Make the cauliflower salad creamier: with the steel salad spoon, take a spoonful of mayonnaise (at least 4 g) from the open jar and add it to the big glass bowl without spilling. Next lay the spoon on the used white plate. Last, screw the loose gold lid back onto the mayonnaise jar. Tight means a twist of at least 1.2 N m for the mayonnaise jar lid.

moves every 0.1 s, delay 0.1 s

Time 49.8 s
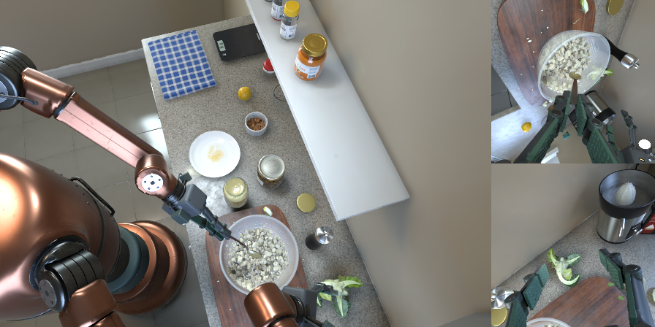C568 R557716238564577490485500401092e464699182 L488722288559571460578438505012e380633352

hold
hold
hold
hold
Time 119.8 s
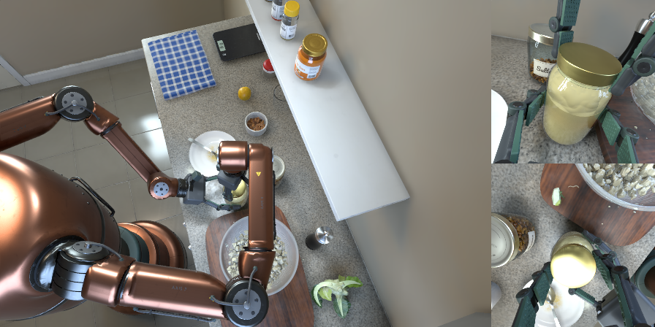C568 R496752332500600500453500412071e504698247 L495772332591541503504500400086e375703379

R500499501500517500500
hold
hold
hold
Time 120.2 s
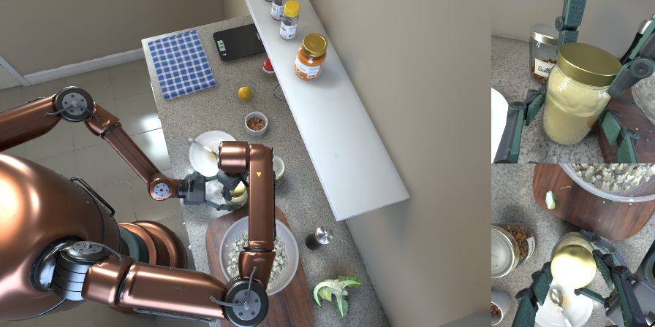C568 R496752332500600500441500420071e504698247 L495772332591541505506500400086e376703379

hold
hold
hold
hold
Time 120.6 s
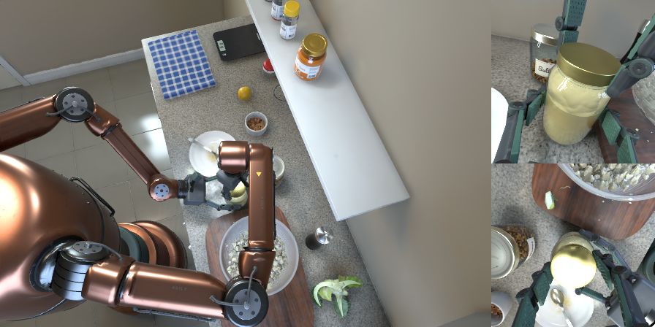C568 R496752332500600500440500420071e504698247 L495772332591541506506500400086e376703378

hold
hold
hold
hold
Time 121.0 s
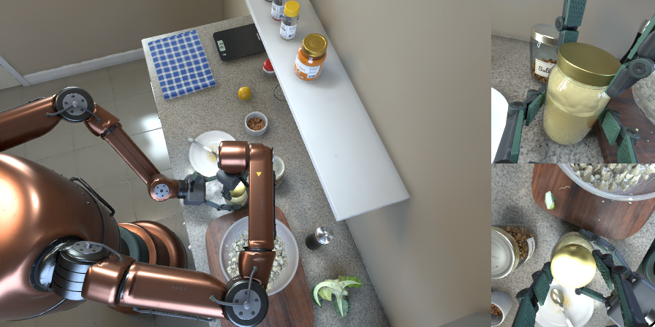C568 R496752332500600500440500420071e504698247 L495772332591541506506500400086e376703378

hold
hold
hold
hold
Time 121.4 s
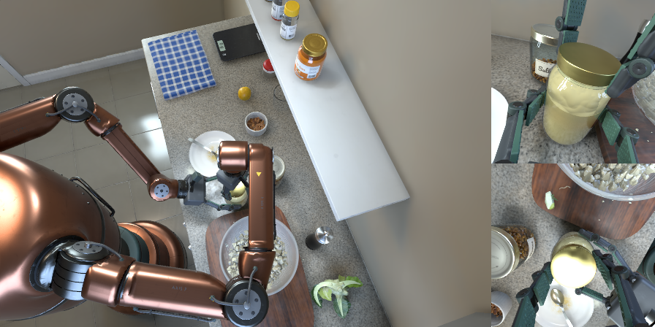C568 R496752332501600500440500420071e504698247 L495772332591541506506500400086e376703378

hold
hold
hold
hold
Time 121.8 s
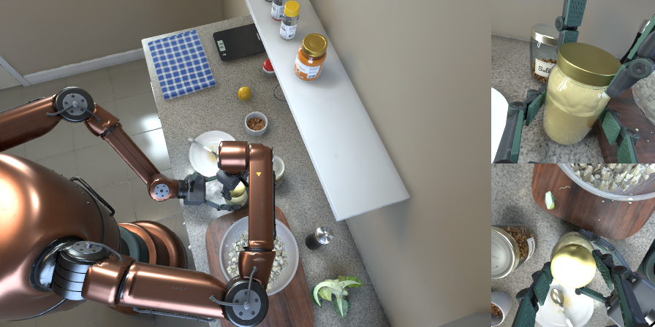C568 R496752332501600500440500420071e504698247 L495772332591541506506500400086e376703378

hold
hold
hold
hold
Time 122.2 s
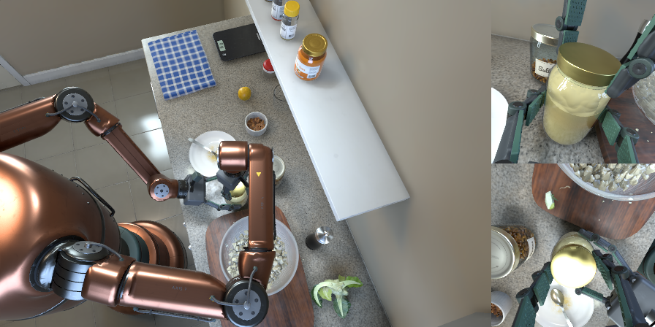C568 R496752332501600500440500420071e504698247 L495772332591541506506500400086e376703378

hold
hold
hold
hold
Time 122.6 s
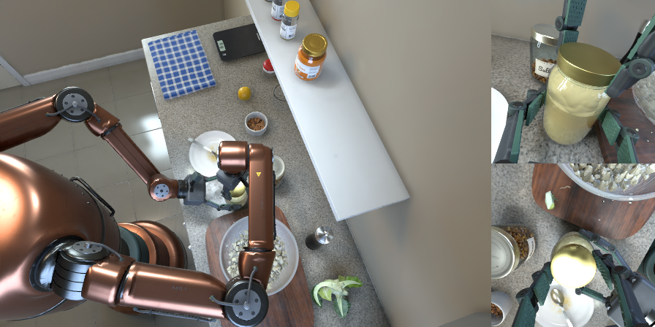C568 R496752332501600500440500420071e504698247 L495772332591541506507500400086e376703378

hold
hold
hold
hold
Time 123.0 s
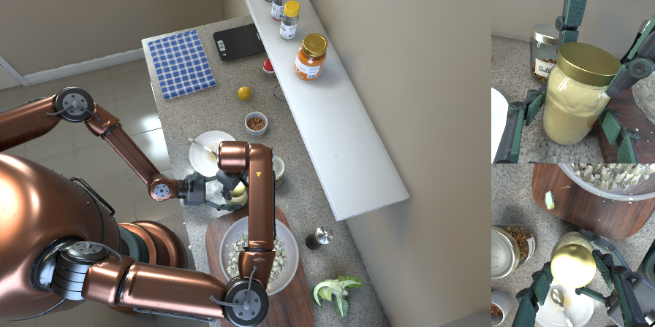C568 R496752332501600500440500420071e504698247 L495772332591541506507500400086e376703378

hold
hold
hold
hold
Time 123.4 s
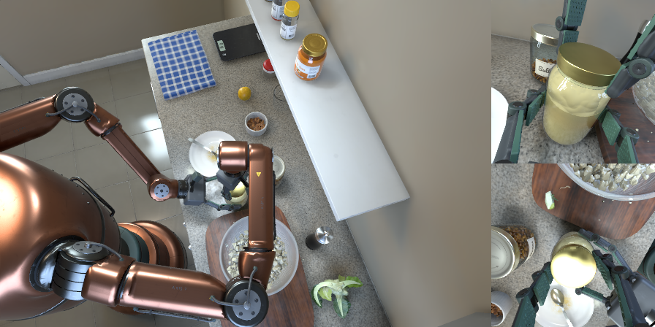C568 R496752332501600500440500420071e504698246 L495772332591541506507500400086e376703378

hold
hold
hold
hold
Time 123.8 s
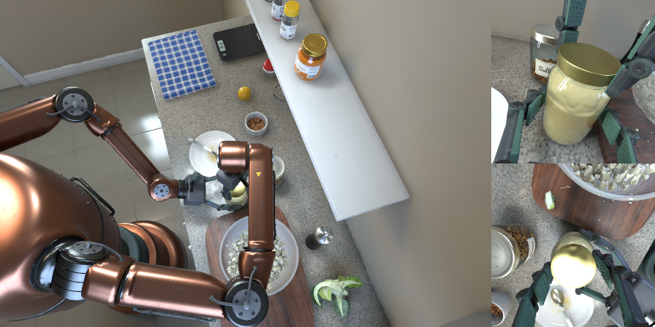C568 R496752332501600500440500420071e504698246 L495772332591541506507500400086e376703378

hold
hold
hold
hold
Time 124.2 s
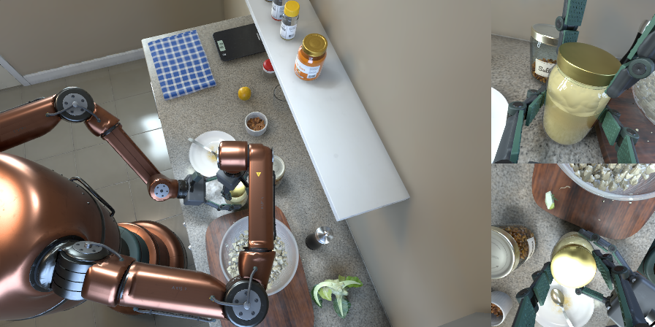C568 R496752332501600500440500420071e504698246 L495772332591541506507500400086e376703378

hold
hold
hold
hold
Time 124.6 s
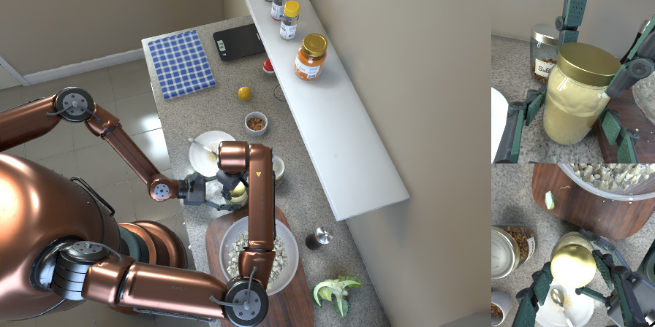C568 R496752332501600500440500420071e504698246 L495772332591541506507500400086e376703378

hold
R498499501500501501500
hold
hold
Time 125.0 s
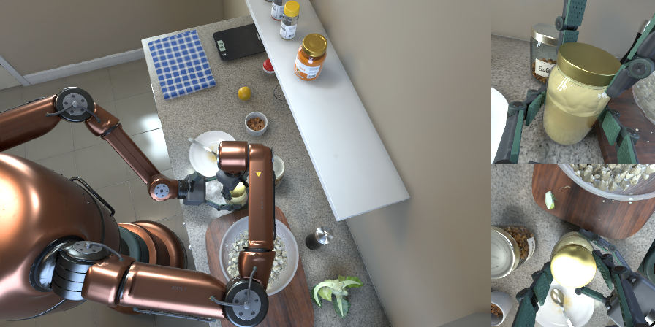C568 R496752332501600500440500420071e504698246 L495772332591541506507500400086e376703378

hold
hold
hold
hold
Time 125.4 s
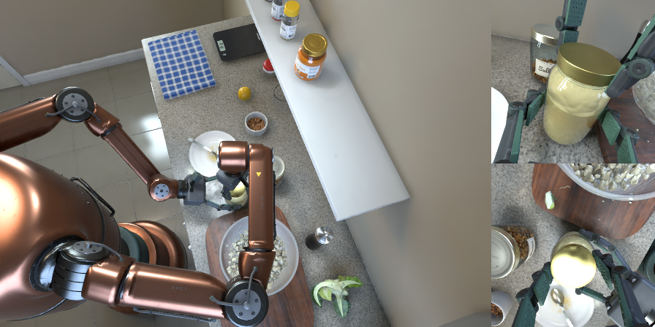C568 R496752332501600500440500420071e504698246 L495772332591541506507500400086e376703378

hold
hold
hold
hold
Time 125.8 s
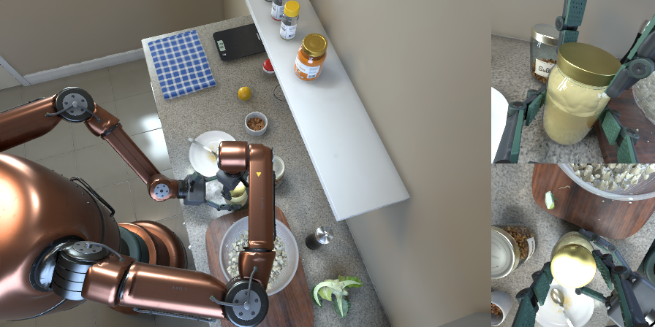C568 R496752332501600500440500420071e504698246 L495772332591541506507500400086e376703378

hold
hold
hold
hold
